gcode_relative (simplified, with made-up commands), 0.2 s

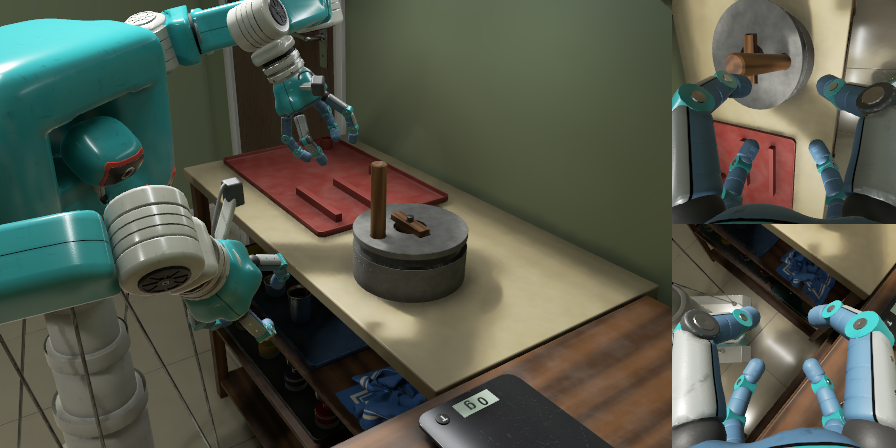R 451 -244 962, 3 71 -70, 69 -53 -50, 53, tips 0 -33 123, 34 0 123, 0 33 123, -33 0 123. L 437 121 1017, 44 12 -89, 3 -99 -12, 70, tips 0 42 123, 41 0 123, 0 -41 123, -41 0 123. Base. Camera 706 -782 1342, -25 86 -44, 96 27 -2

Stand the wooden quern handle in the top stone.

T1 G91 G1 X0.0 Y0.0 Z0.0 A0.0 B0.0 C0.0 S53.4
T2 G91 G1 X-21.4 Y-6.1 Z2.2 A0.1 B-0.7 C-0.1 S69.6
